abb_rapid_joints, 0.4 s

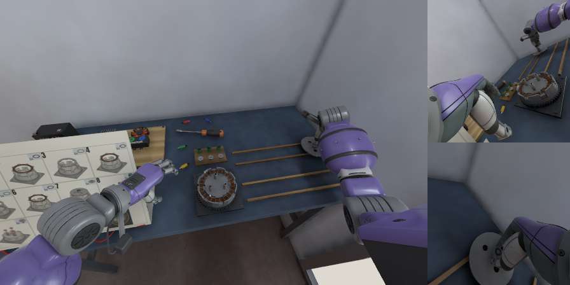R joints 36 34 13 77 -1 -80 51, 465 -570 33, 0 0 -100, 35 -94 0, 9, tips 15 29 124, 15 62 125, 7 44 65, -10 42 57. L joints 16 36 -23 136 33 -54 2, 383 59 113, 28 -26 -92, -67 63 -39, 70, tips 15 -4 125, 21 -89 125, 4 -89 125, -12 -90 122. Torso joints 488. Base. Camera 132 -20 539, 65 -17 -74, -25 -97 0
T_ROB_R: MoveAbsJ [36.2,34.4,12.9,77.2,-0.8,-79.7,50.5], vmax, fine, tool0;
T_ROB_R: g_MoveTo 9.0;
T_ROB_R: Set_thumb [14.8,29.1,124.1];
T_ROB_R: Set_index [15.3,62.4,124.9];
T_ROB_R: Set_middle [6.5,43.9,64.9];
T_ROB_R: Set_ring [-9.8,41.7,57.0];
T_ROB_L: MoveAbsJ [16.5,36.3,-23.1,136.1,33.4,-53.7,2.0], vmax, fine, tool0;
T_ROB_L: g_MoveTo 69.9;
T_ROB_L: Set_thumb [15.0,-4.2,124.6];
T_ROB_L: Set_index [21.0,-89.2,125.4];
T_ROB_L: Set_middle [4.1,-89.0,125.3];
T_ROB_L: Set_ring [-12.4,-90.2,121.6];
Set_torso [487.9];
Set_base [0.0,0.0,0.0];

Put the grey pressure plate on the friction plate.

T_ROB_R: MoveAbsJ [35.5,34.1,13.2,83.7,-0.9,-85.5,50.6], vmax, fine, tool0;
T_ROB_R: g_MoveTo 0.0;
T_ROB_R: Set_thumb [16.9,45.3,119.1];
T_ROB_R: Set_index [18.3,47.5,120.0];
T_ROB_R: Set_middle [6.5,44.9,62.9];
T_ROB_R: Set_ring [-9.9,42.6,55.7];
T_ROB_L: MoveAbsJ [16.4,36.3,-23.1,136.1,33.4,-53.6,2.0], vmax, fine, tool0;
T_ROB_L: g_MoveTo 70.0;
T_ROB_L: Set_thumb [15.2,-4.8,124.8];
T_ROB_L: Set_index [20.9,-89.7,125.3];
T_ROB_L: Set_middle [4.1,-89.9,125.3];
T_ROB_L: Set_ring [-12.5,-90.4,121.6];
Set_base [0.2,-0.2,0.0];
